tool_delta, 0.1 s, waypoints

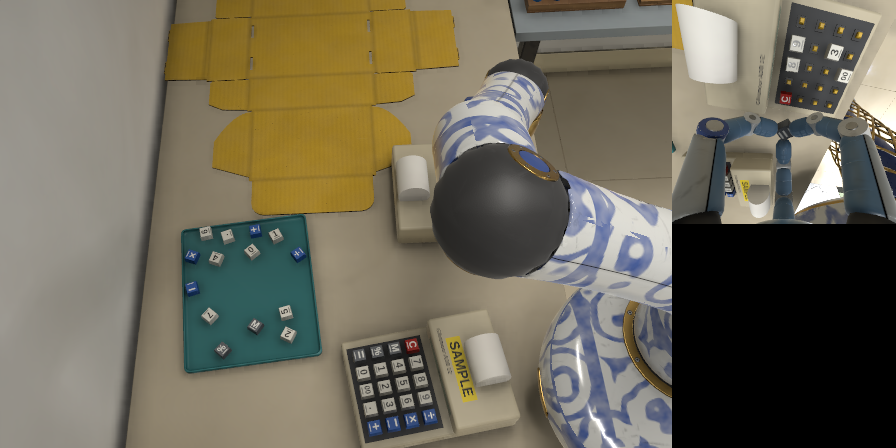R 171 876 502, -1 100 0, 95 1 -30, 17, tips 0 -17 133, 14 7 133, -14 8 132. Base. Camera 974, -4 88 48, 100 4 0

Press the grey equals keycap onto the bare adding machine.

R516528511499500533485t500504498i494497496m505497497 B500500500
